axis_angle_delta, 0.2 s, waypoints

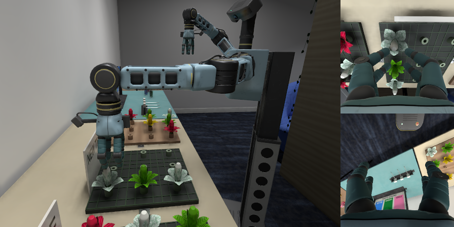R 381 -199 392, 0 0 -100, 0 100 0, 112, tips 19 -66 131, 19 66 131, -19 66 131, -19 -66 131. L 392 674 109, 0 0 -100, 42 -91 0, 29, tips 19 22 131, 19 -23 131, -19 -22 131, -19 22 131. Base. Camera 115 1070 388, 27 -91 -30, -96 -29 2

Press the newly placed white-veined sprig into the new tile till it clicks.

right position: 0.0 -0.1 0.0; rotation: 0.81 -0.59 0.01 0.1; thumb: 0.0 0.0 0.0; index: 0.0 0.0 0.0; ring: 0.0 0.0 0.0
left position: 0.6 -1.3 0.2; rotation: -0.41 0.10 0.91 0.4; gripper: 3.0; thumb: 0.0 0.1 0.0; index: 0.0 0.0 0.0; middle: 0.0 0.0 0.0; ring: 0.0 0.0 0.0
base: 0.0 0.1 0.0
